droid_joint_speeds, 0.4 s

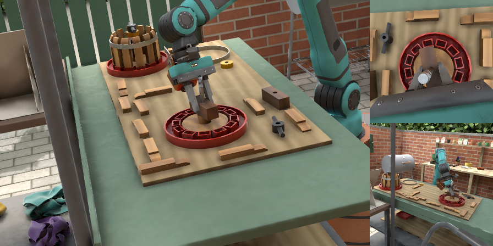R joints -48 15 88 26 71 100, 510 638 84, -22 38 -90, 86 51 0, 34. Base. Camera 388 2087 711, 11 -90 -42, -99 -6 -12

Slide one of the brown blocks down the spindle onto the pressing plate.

[0.00, 0.00, 0.00, 0.00, 0.01, 0.00, 0.59, 0.000, 0.000, 0.000]
